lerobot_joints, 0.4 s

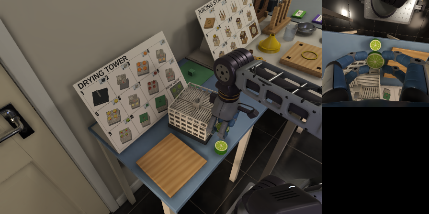R joints 11 -26 121 1 86 -110, 523 -38 916, 1 2 -100, -15 99 2, 28, tips 18 -23 130, 18 21 130, -18 22 130, -18 -22 131. Torso joints 79. Camera 301 393 1538, 52 -44 -73, -71 -70 -9
{"j1.pos": 11.1, "j2.pos": -26.4, "j3.pos": 120.8, "j4.pos": 1.2, "j5.pos": 85.5, "j6.pos": -109.6, "grip.pos": 22, "thumb_x.pos": 18.3, "thumb_y.pos": -23.2, "thumb_z.pos": 130.0, "index_x.pos": 18.4, "index_y.pos": 21.1, "index_z.pos": 130.2, "middle_x.pos": -18.4, "middle_y.pos": 22.4, "middle_z.pos": 129.8, "ring_x.pos": -18.4, "ring_y.pos": -22.3, "ring_z.pos": 130.7, "t1.pos": 79.5}

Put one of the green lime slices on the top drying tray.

{"j1.pos": 16.3, "j2.pos": -14.0, "j3.pos": 108.4, "j4.pos": 8.3, "j5.pos": 89.4, "j6.pos": -109.8, "grip.pos": 11, "thumb_x.pos": 18.2, "thumb_y.pos": -21.3, "thumb_z.pos": 129.4, "index_x.pos": 18.4, "index_y.pos": 17.2, "index_z.pos": 128.8, "middle_x.pos": -18.4, "middle_y.pos": 18.2, "middle_z.pos": 128.2, "ring_x.pos": -18.4, "ring_y.pos": -16.5, "ring_z.pos": 128.2, "t1.pos": 79.5}
